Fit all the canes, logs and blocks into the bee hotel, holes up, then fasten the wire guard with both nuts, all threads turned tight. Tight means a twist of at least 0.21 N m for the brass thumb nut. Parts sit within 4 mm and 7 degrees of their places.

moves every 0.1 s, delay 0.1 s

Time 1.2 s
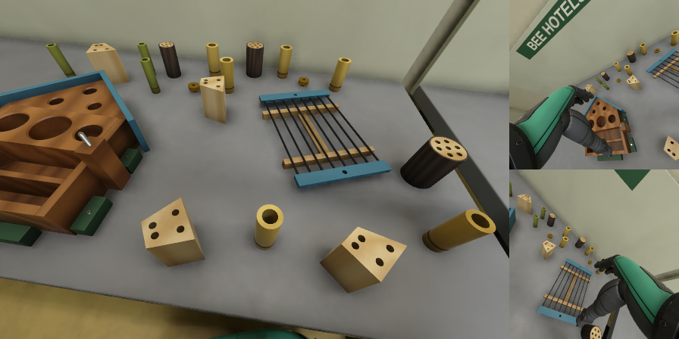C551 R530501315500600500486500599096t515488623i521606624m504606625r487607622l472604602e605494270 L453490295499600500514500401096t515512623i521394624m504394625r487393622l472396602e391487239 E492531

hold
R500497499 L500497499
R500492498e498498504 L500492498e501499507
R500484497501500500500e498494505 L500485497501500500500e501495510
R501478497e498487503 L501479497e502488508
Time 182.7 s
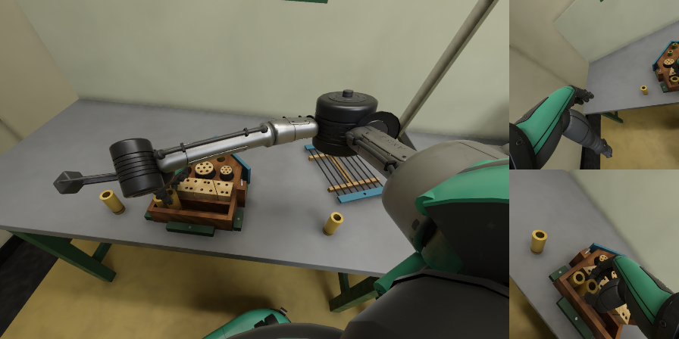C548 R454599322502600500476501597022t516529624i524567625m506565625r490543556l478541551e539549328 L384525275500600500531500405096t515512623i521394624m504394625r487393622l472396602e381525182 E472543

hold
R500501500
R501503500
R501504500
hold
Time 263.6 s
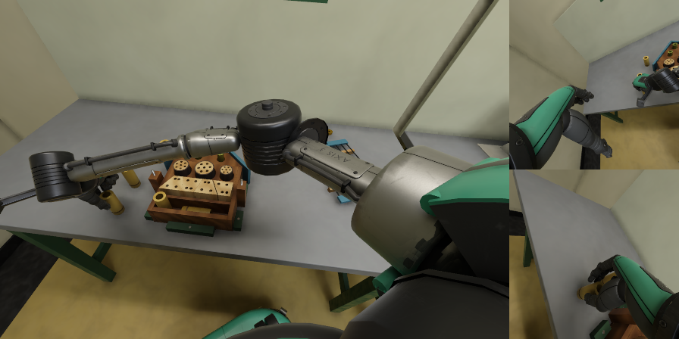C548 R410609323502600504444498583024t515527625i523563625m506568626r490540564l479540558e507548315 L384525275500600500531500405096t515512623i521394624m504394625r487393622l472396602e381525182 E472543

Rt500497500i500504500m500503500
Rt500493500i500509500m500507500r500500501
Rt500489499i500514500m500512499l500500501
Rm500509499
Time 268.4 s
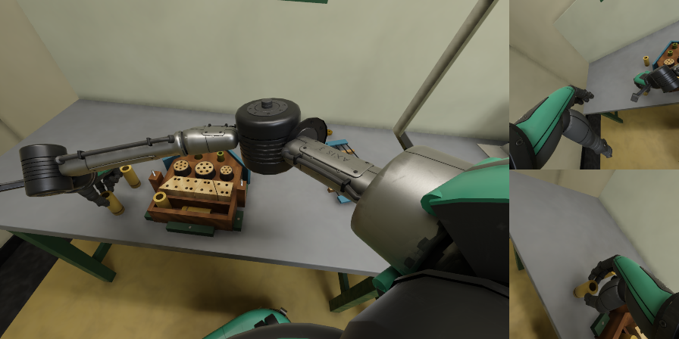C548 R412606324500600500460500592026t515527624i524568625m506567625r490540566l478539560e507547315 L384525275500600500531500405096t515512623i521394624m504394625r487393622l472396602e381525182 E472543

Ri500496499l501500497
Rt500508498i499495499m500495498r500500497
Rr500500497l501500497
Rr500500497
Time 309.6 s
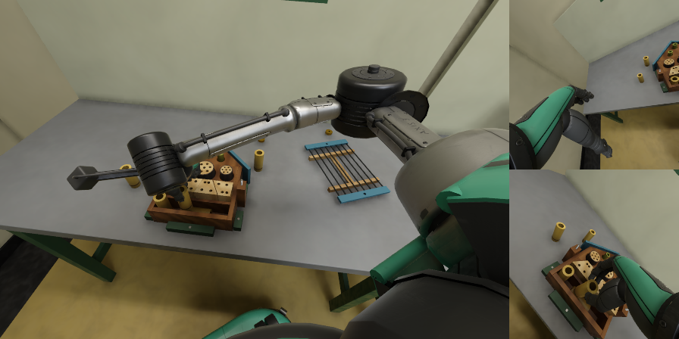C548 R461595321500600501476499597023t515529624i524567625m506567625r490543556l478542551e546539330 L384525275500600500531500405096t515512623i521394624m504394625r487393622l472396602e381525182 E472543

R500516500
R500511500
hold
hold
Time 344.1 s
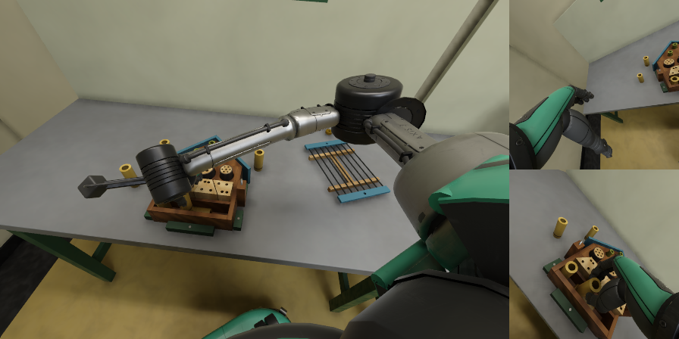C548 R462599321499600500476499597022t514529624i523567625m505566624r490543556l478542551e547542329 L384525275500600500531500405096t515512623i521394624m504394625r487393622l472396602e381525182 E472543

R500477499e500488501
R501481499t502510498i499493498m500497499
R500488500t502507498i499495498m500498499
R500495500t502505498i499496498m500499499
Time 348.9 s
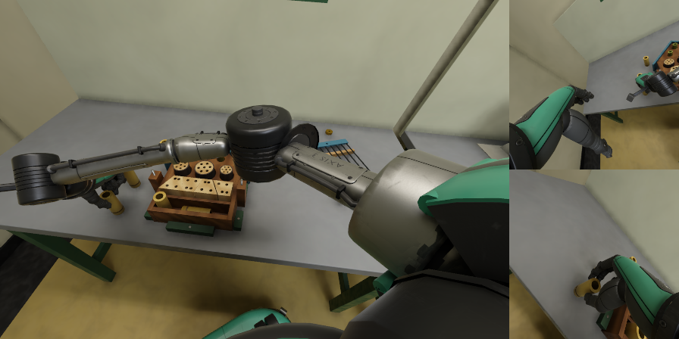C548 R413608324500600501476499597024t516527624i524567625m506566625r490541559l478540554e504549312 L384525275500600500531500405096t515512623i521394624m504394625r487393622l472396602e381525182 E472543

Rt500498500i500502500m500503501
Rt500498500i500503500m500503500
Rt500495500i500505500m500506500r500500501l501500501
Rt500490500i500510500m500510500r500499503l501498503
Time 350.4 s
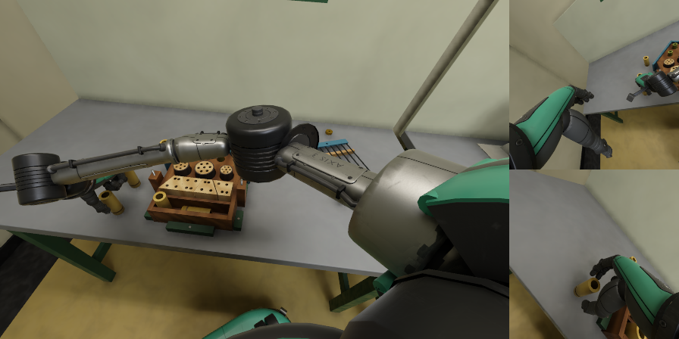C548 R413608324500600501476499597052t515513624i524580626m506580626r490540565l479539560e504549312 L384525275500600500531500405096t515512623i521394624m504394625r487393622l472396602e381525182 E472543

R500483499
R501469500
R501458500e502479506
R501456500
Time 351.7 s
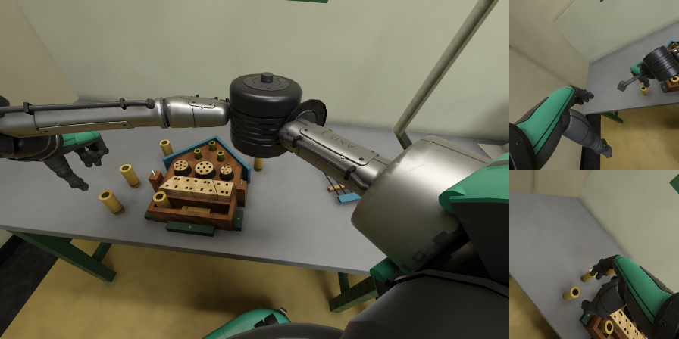C548 R413585324500600501476499597052t515513624i524580626m506580626r490540565l479539560e504538315 L384525275500600500531500405096t515512623i521394624m504394625r487393622l472396602e381525182 E472543

R499524500t500502500i500498500l500499500
R499529500499500500500t500502500i500498500
R499523500t500506499i500496499m500496499r500500499l500500499
R500514500t500502500i500499500m500499500r500500501l500501500e500503499
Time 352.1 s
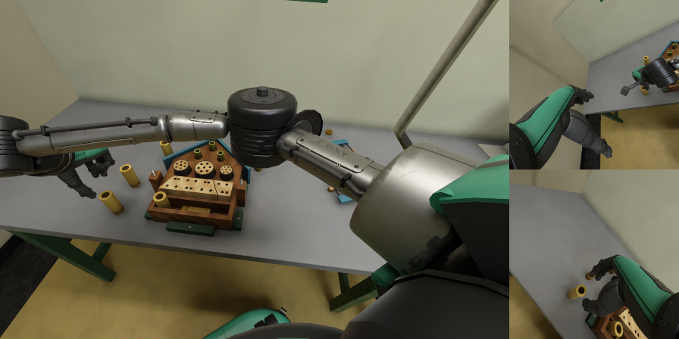C548 R413594324500600500476500597046t515516624i524577626m506577626r490540566l479539559e504542314 L384525275500600500531500405096t515512623i521394624m504394625r487393622l472396602e381525182 E472543

R500506500t500506499i500497499m500497499r500500499l500501499
R501503500t500498500i500501500m500501500r500500501l500500501
R500501500
hold
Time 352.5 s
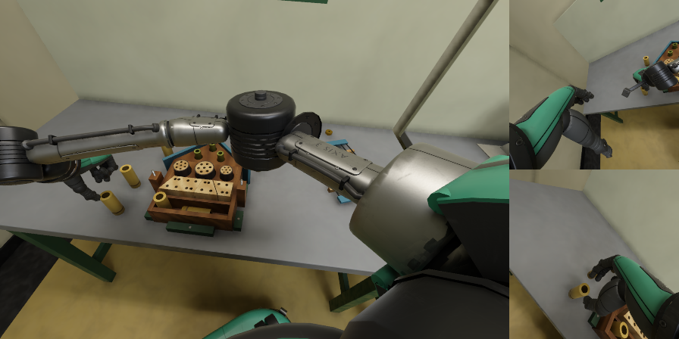C548 R413597324500600500476500597040t515520624i524575625m506575625r491540566l479539559e503543314 L384525275500600500531500405096t515512623i521394624m504394625r487393622l472396602e381525182 E472543

hold
hold
R500506500500499500500t500501500m500499500
R499512500t500506500i500497500m500497500r500500498l500500499
R499517501t500503500i500496500m500496500r499500500l501500500
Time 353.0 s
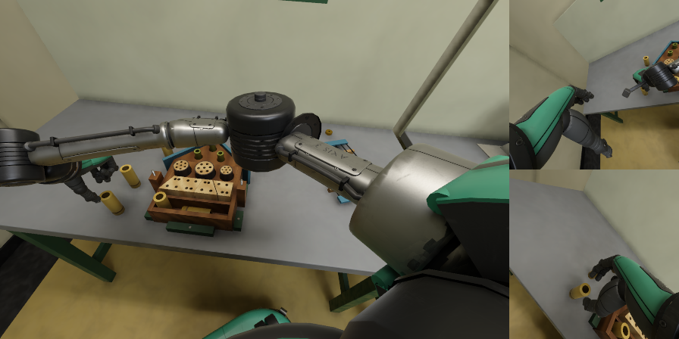C548 R412599324500600500475500597042t515519624i524576625m506576625r490540566l479539560e503544314 L384525275500600500531500405096t515512623i521394624m504394625r487393622l472396602e381525182 E472543

R499517500t500503500i500498500m500499500
R500513500t499500500i500499500m500499500r500500501
R500508500
R501504500t500505500i500497500m500497500r500500499l500500499
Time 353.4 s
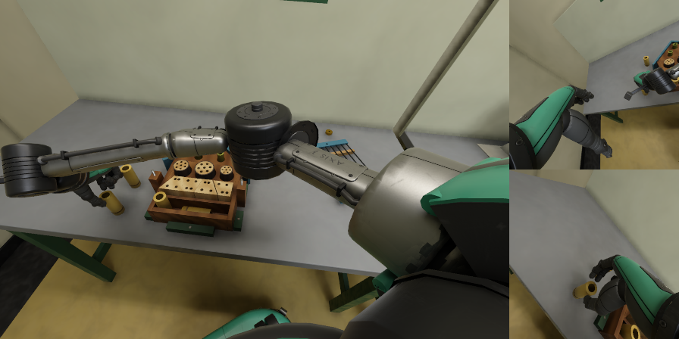C548 R412605324500600500475500597036t515522624i524573625m506573625r490540566l479539560e503547312 L384525275500600500531500405096t515512623i521394624m504394625r487393622l472396602e381525182 E472543

Rt500499500i500500501m500500501r500501500l499500500
Rt501504500i500498500m500498500r500500499l500500499
R500500500t500500501m500498500r500500501l500500501
Rt500503501i500494500m500495500
Rt500503500i500496500m500495500
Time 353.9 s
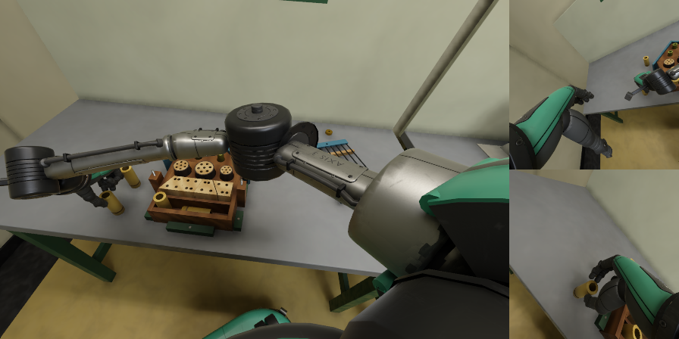C548 R412606324500600500475500597031t515525624i524571625m506571625r490540565l479539559e503548312 L384525275500600500531500405096t515512623i521394624m504394625r487393622l472396602e381525182 E472543

Ri500496500m500496500
Rt500507498m500498499r500500499l500500499
Rt500511497i499496499m500496498r500500497l501500497
Rt501515496i499494498m500494497
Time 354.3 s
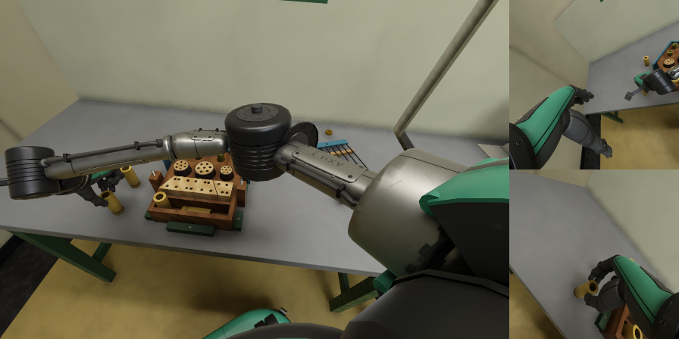C548 R412606324500600500475500597025t515527624i524567625m506567625r490540566l478539560e503548312 L384525275500600500531500405096t515512623i521394624m504394625r487393622l472396602e381525182 E472543

Rt501513497r500500497l501501497
Rr500500497l501500497
Rr500500497
Rr500500497l500500498
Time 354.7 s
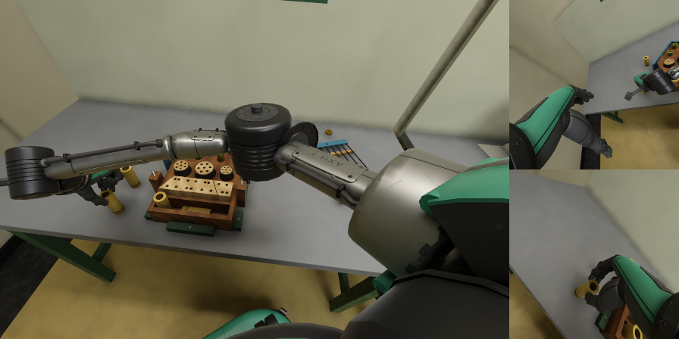C548 R412606324500600500475500597023t515529624i524567625m506567625r490540562l479540556e503548312 L384525275500600500531500405096t515512623i521394624m504394625r487393622l472396602e381525182 E472543

hold
Rt501512497r500501497l500500498
hold
Rt501511497m500495499r500501498l500501498
R500498500i499495499r499501498
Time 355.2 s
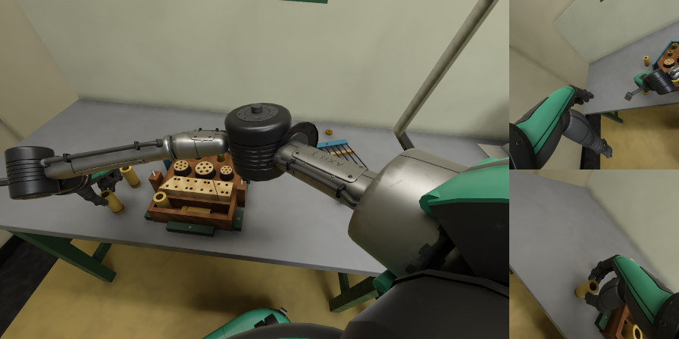C548 R412606324500600500475500597023t515529624i524567625m506567625r490541558l479539553e503548312 L384525275500600500531500405096t515512623i521394624m504394625r487393622l472396602e381525182 E472543

R500493500
R500485500r500501499l500501499
R500471500t501510498r500502499
R501457499t501509498l500501499e499479505
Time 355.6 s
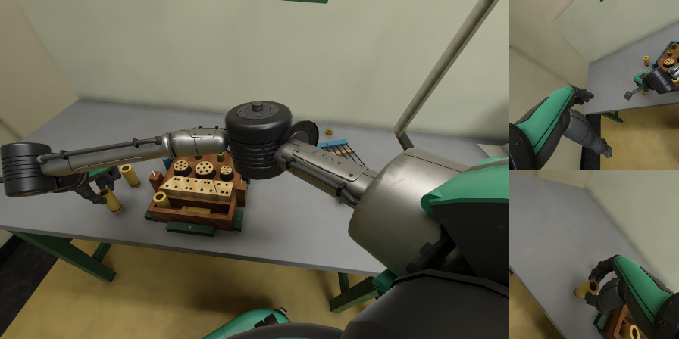C548 R412603324500600500475500597023t515529624i523567625m506567625r490541557l478541552e503547313 L384525275500600500531500405096t515512623i521394624m504394625r487393622l472396602e381525182 E472543

R505444499e503472508
R513440499i500496499e510466512
R532453498t501508498m500496498e526469520
R552472497500500499500e544481527
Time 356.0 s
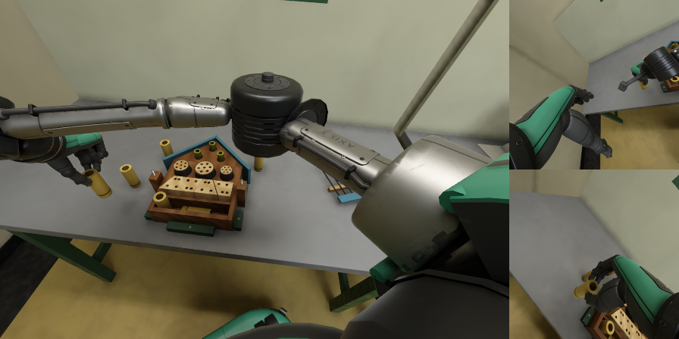C548 R414583324500600500476500597023t515529624i523567625m506567625r490543556l478542551e505536316 L384525275500600500531500405096t515512623i521394624m504394625r487393622l472396602e381525182 E472543

R566488496500500499500e554494528
R569497496e557501524
R568502496e558503518
R564505495t501509498e556504513
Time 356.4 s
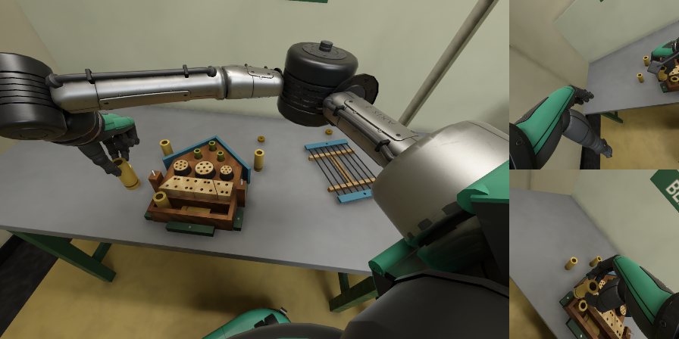C548 R438575323500600501475499597023t515528624i524567625m507567625r490543556l478542551e525531326 L384525275500600500531500405096t515512623i521394624m504394625r487393622l472396602e381525182 E472543

R553510495
R540516497t501510498i499495499
R523516499
R510513499
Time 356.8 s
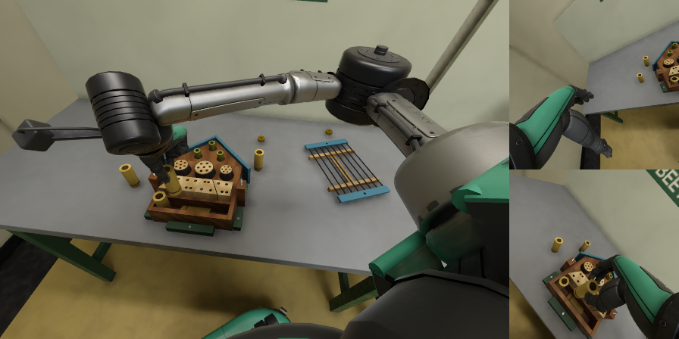C548 R459578321500600500475500597023t515529624i524567625m507567625r490543556l478542551e544534330 L384525275500600500531500405096t515512623i521394624m504394625r487393622l472396602e381525182 E472543

R503508499t501509498
R501504500t500508498i499496499
R501502500m499496499
Rt500507498
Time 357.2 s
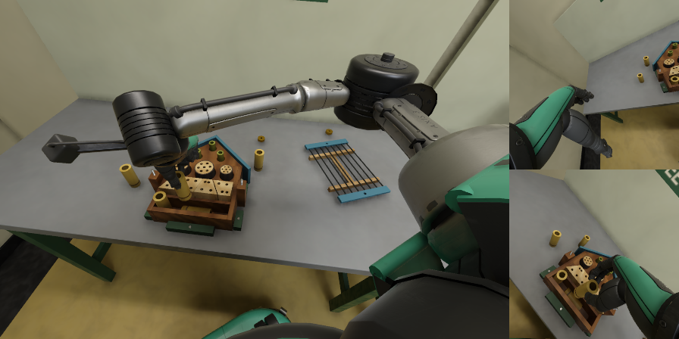C548 R462582321500600500475500597023t515529624i524567625m507567625r490543556l478542551e547535330 L384525275500600500531500405096t515512623i521394624m504394625r487393622l472396602e381525182 E472543

hold
Rt501507498m500497499
Rt501508498
Rt501509498m500496499
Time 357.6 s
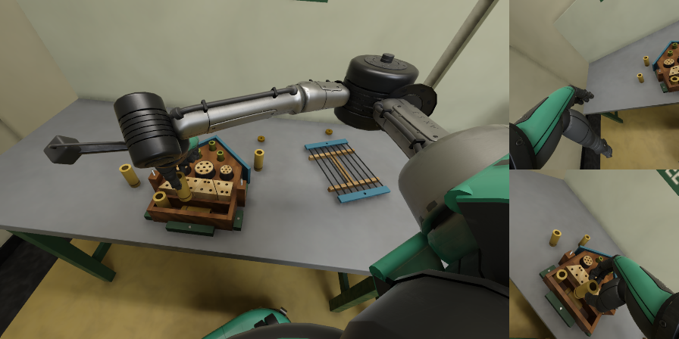C548 R462582321500600500475500597023t515528624i523567625m506567625r490543556l478542551e547536330 L384525275500600500531500405096t515512623i521394624m504394625r487393622l472396602e381525182 E472543

Rt501510498i500495499
R500502500500500502500m500495499
R501505500500500503500
R501509500500500503500
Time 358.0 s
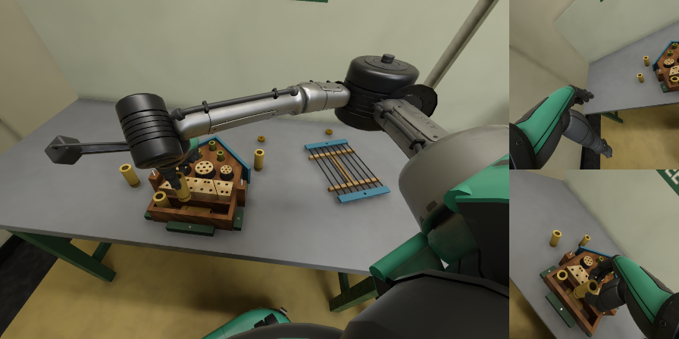C548 R462583321499600500475500597023t515529624i524567625m506567625r490543556l478542551e548536330 L384525275500600500531500405096t515512623i521394624m504394625r487393622l472396602e381525182 E472543

R500511500t500508498m500496499
R498513500t500506498i499497499m500497499
R497511501t500505499m501498499r500500501l501500501
R497508501
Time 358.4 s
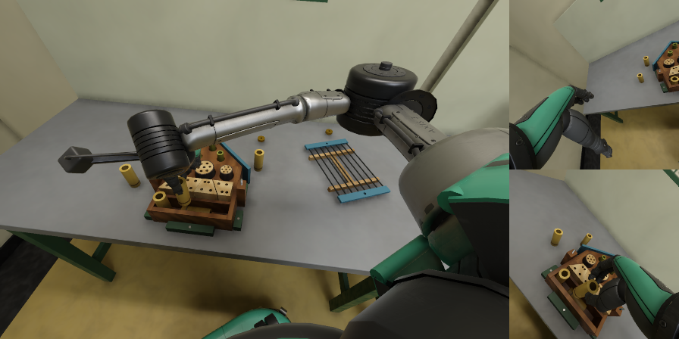C548 R462588321497600500475499597023t515528624i524567625m506567625r490543556l478542551e549538330 L384525275500600500531500405096t515512623i521394624m504394625r487393622l472396602e381525182 E472543

R498504500t500507499i499496499m500497499r500499502l501499501
R499502500t501509498m500496499r500499500
Rr500500499
Rt501508498l500501499
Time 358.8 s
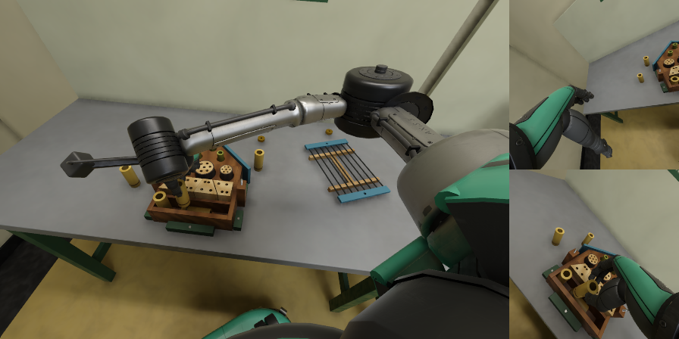C548 R461589321497600500475499597023t515528624i523567625m506567625r490542557l479541552e548539330 L384525275500600500531500405096t515512623i521394624m504394625r487393622l472396602e381525182 E472543

Rt501507498m500497499
hold
Rt500506498r500500501l500500501
Rt500508498
R501500499500500498500t501509498i500495499m500496499r499500500
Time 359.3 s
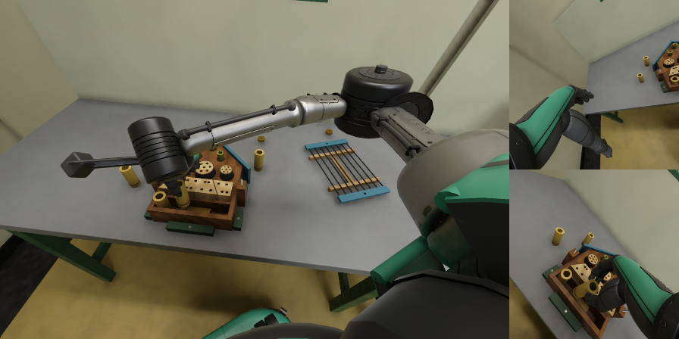C548 R461589321497600500475499597024t515528624i523567625m506567625r490543556l478542551e548539330 L384525275500600500531500405096t515512623i521394624m504394625r487393622l472396602e381525182 E472543

R501500499500500496500t501510498l500500499
R500501499i499494499m500495499
R500502500m500495498
R500505499t501509498i499495499r500501499e500499500
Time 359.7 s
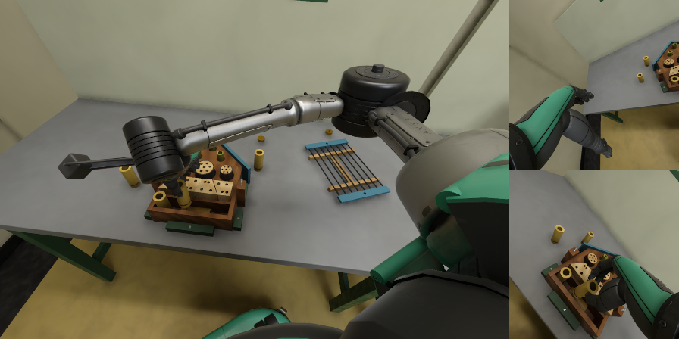C548 R461589321500600500475500597023t515529624i524567625m506567625r489543557l478542551e547539330 L384525275500600500531500405096t515512623i521394624m504394625r487393622l472396602e381525182 E472543

R501508500t501508498i499496499m500497499
R500508500t501506498i500497499m500498499
R500507500t501506499r500499501l501500501
R500504500t500505499l501499501
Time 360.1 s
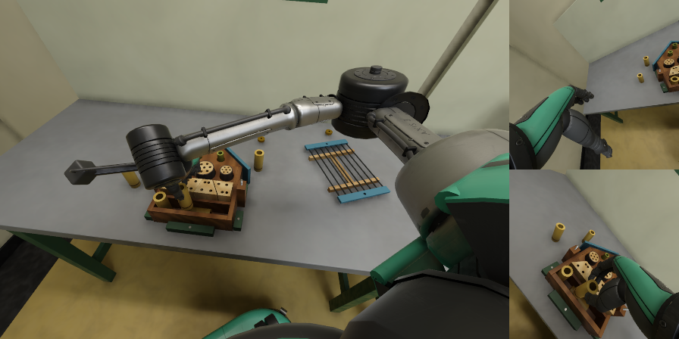C548 R461593321501600500475500597023t515528624i524567625m506567625r490543556l478542551e547540330 L384525275500600500531500405096t515512623i521394624m504394625r487393622l472396602e381525182 E472543

Rt501508499i499496499m500496499
Rt501509498
Ri499495499r500501499l500501500
Rl500501499
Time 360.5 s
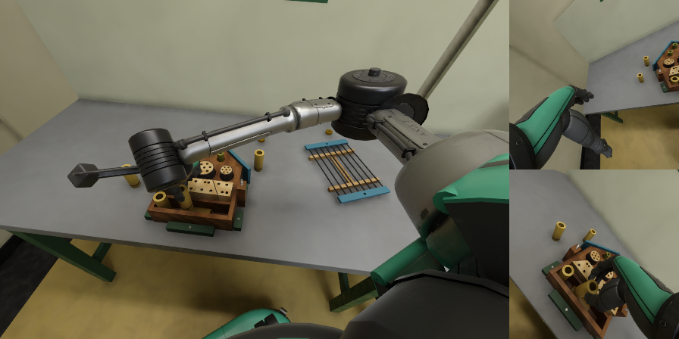C548 R462594321500600500475500597023t515528625i524567625m506566625r490542557l478541552e547540330 L384525275500600500531500405096t515512623i521394624m504394625r487393622l472396602e381525182 E472543

Rt500507498i499496499m500497499
R500500499t500506499i499497499l501500500
R500504499t500505499r500499501l501499501
R500508500t501506499r500499502l501499502
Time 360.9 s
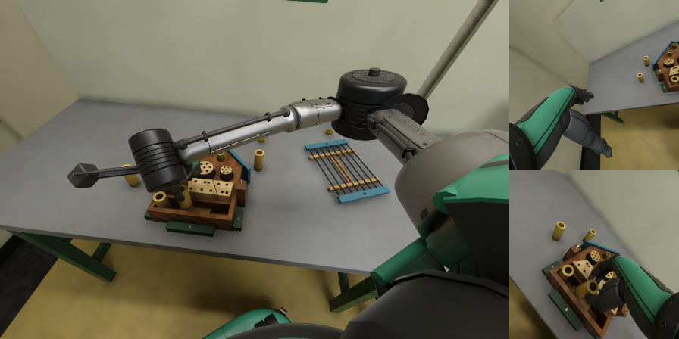C548 R461594321500600500475500597024t515528625i524567625m506567625r490543556l478542551e547540330 L384525275500600500531500405096t515512623i521394624m504394625r487393622l472396602e381525182 E472543

R500513500
R500515500
R500511500
Rt500507498i500496499
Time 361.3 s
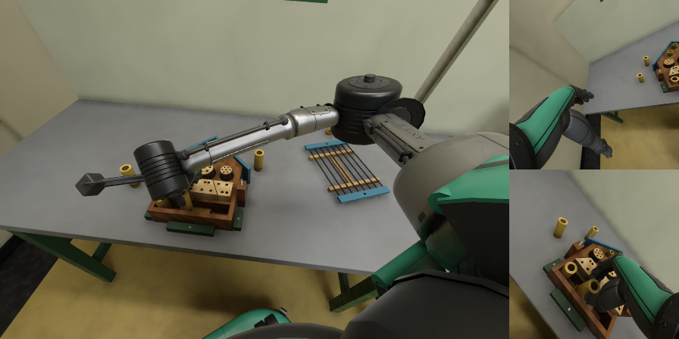C548 R461599321501600500475500597024t515528625i523567625m506566625r490542558l479541553e546543329 L384525275500600500531500405096t515512623i521394624m504394625r487393622l472396602e381525182 E472543

Rr500500499l500500499
Rt501508498
Rt501509498i499495499m500497499r500501499
Rt501510498m500496499r500501499l500501499
R500500500r500501499
R500495500
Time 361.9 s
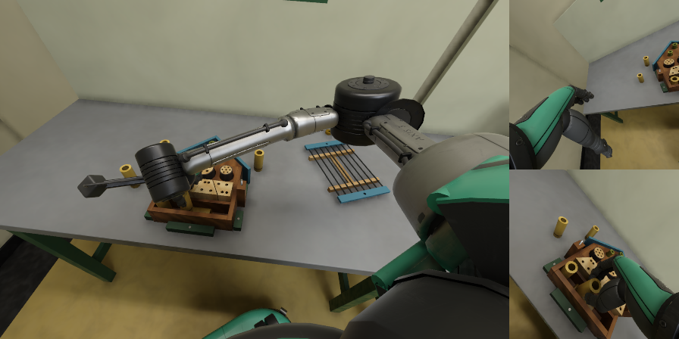C548 R461599321500600500475500597023t515528624i524567625m506566625r490543557l478541552e546543329 L384525275500600500531500405096t515512623i521394624m504394625r487393622l472396602e381525182 E472543

R500489500r500500499
R500482500e500490501
R500478500t501508498m500497499e500488502
R500481500t501507498i499496499e499491501
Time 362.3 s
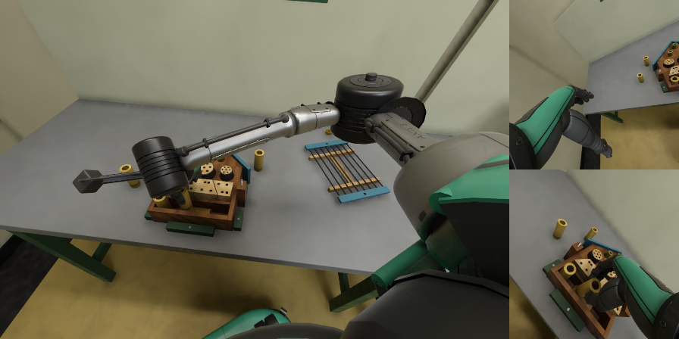C548 R461596321500600500475500597023t515529624i524567625m506566625r490543556l478542551e547542329 L384525275500600500531500405096t515512623i521394624m504394625r487393622l472396602e381525182 E472543

R500489499e500495501
R500494500t501506498m500498499r500500501l501500501
R500497500t501507498i500495499m500497499
Rt501509498
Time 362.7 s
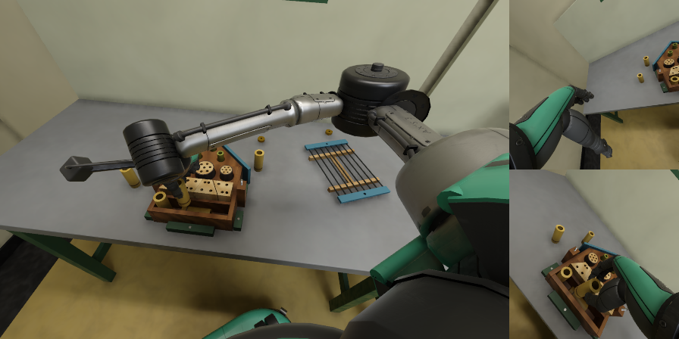C548 R461590321500600500475500597023t515528624i523567625m506566625r490543556l478542551e546539330 L384525275500600500531500405096t515512623i521394624m504394625r487393622l472396602e381525182 E472543

Rt501512498i499493499m500495499r500500499
Rt501512497i499493498l500500499
Rm500495498
Rt501509498i499495499m500497499
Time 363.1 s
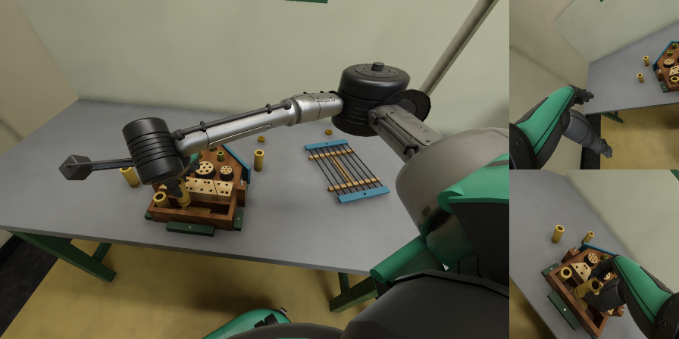C548 R461590321500600500475500597023t515529624i524567625m506566625r490543557l479542552e546539330 L384525275500600500531500405096t515512623i521394624m504394625r487393622l472396602e381525182 E472543

Rt501507498i499496499m500498499
R500498500t501506499i499497499
R500491499t501505499r500500501l500500501
R498482500i499496499
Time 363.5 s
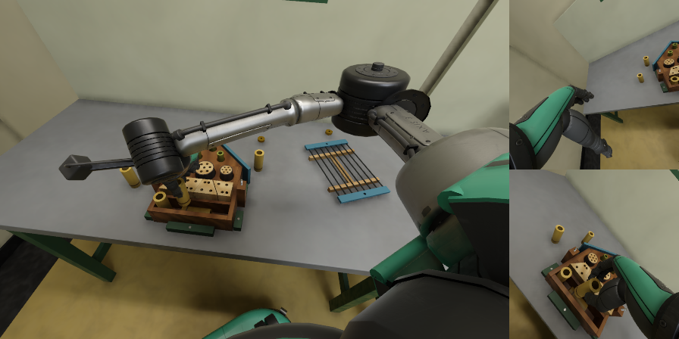C548 R461590321500600500475500597023t515528624i524567625m506566625r490543556l478542551e546539330 L384525275500600500531500405096t515512623i521394624m504394625r487393622l472396602e381525182 E472543

R487471501t501507498
R472465502t500508498i499495499m500497499
R453472503
R439486504501500501500t500509498i499494499m500496499r499500499l501500499e446490490
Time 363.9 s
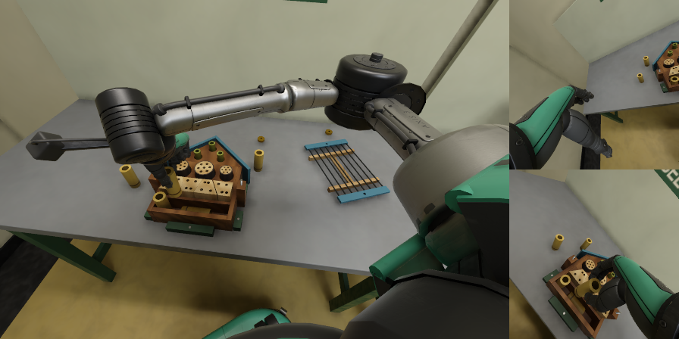C548 R456580321500600500475500597023t516528624i524567625m506566625r490543557l478542552e541535330 L384525275500600500531500405096t515512623i521394624m504394625r487393622l472396602e381525182 E472543

R432496504t501509498e441493484
R431501504l500500499e442496479
R434510504e444502474
R441521504t501508499i500495499m500497499
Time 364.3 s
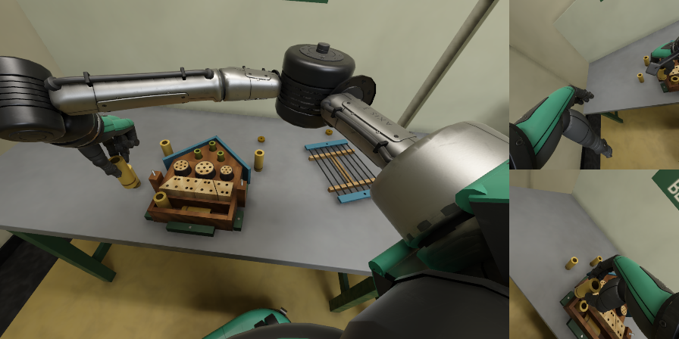C548 R430576323500600500476500597023t515528624i523567625m506566625r490543556l478542551e518532324 L384525275500600500531500405096t515512623i521394624m504394625r487393622l472396602e381525182 E472543

R462540503t501507499i500496499
R483555502501500502500m500498499l501500501
R497557502t501505498i499497499r500500501
R501547501t500504499i499498499m500499499r500499502l501499502e502529496
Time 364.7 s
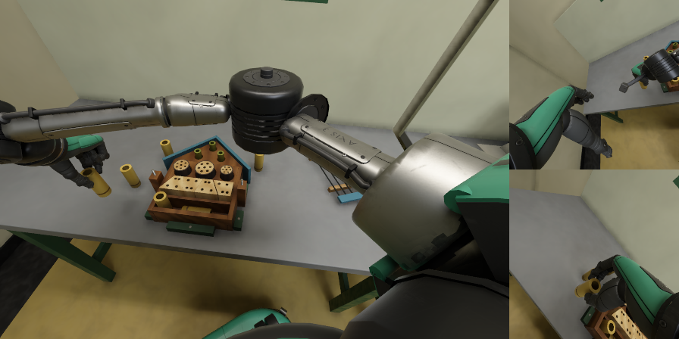C548 R413590324500600501476500597023t515528625i524567625m506566625r489543556l478542551e504538315 L384525275500600500531500405096t515512623i521394624m504394625r487393622l472396602e382525183 E472543

R501531500t500503500m500499500r500499503l501499503e501522496
R501518500t500506499i499497499m500498500
R500508500t501510498i499495499m500496499l501500500
R501505500t501509498m500497499r500501498l500501498
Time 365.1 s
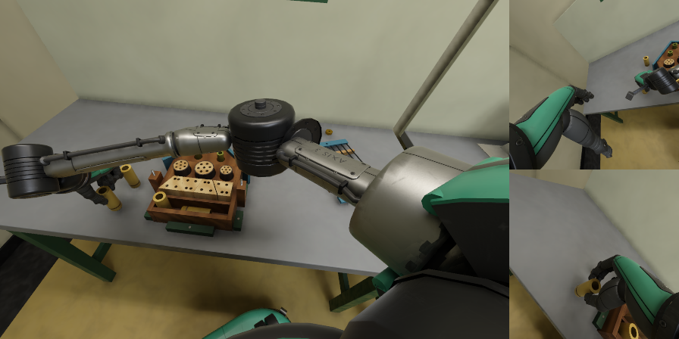C548 R413604324499600501475499597024t515528625i523567625m506566625r490542559l479541554e504547313 L384525275500600500531500405096t515512623i521394624m504394625r487393622l472396602e381525182 E472543

Rt501507498i500496499
Rt501506498i500497499m500498499l500500499
Rt501505499r500500501l501499501
hold
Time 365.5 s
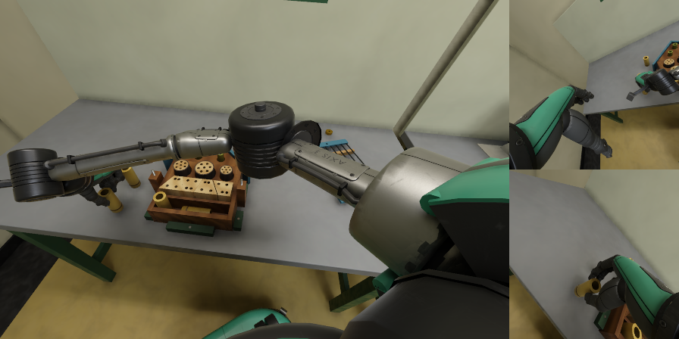C548 R413606324499600501475499597023t515528624i524567625m506566625r490542558l478541552e504548313 L384525275500600500531500405096t515512623i521394624m504394625r487393622l472396602e381525182 E472543

Rt500508498i499495499m500497499
Rt501510498r500500499l500501499
R500500500r500501498
R499503501499501499500t501509498l500501498
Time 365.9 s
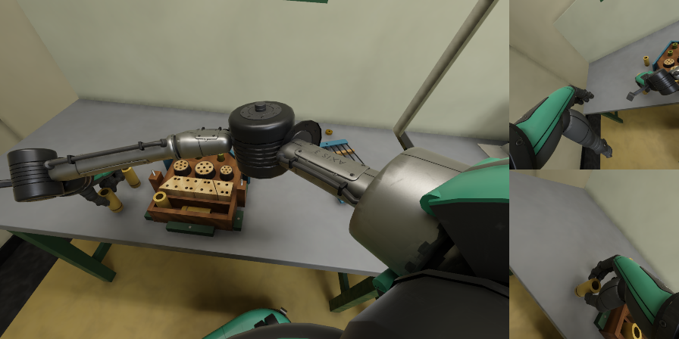C548 R413606324499600501475499597023t515528624i524567625m506566625r490542559l479541553e504548313 L384525275500600500531500405096t515512623i521394624m504394625r487393622l472396602e381525182 E472543

R499505500499500498500t501508498r500501498
R499506500499500498500t500507498r500500499
R500505500
R500504500500500499500t500506498i499496499
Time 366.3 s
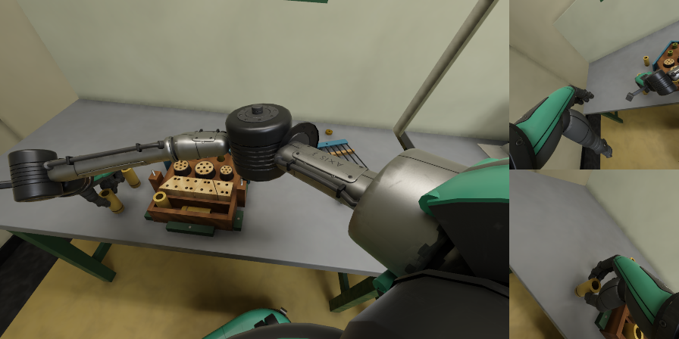C548 R413607324501600500476500597023t515528625i524567625m506566625r490543556l478542551e503548312 L384525275500600500531500405096t515512623i521394624m504394625r487393622l472396602e381525182 E472543

Rt501507498r500500501l500500501
Rt501508498i500495499
Rt501510498i500494499m500496499r500500499
Rt501512498r500500499l501500499
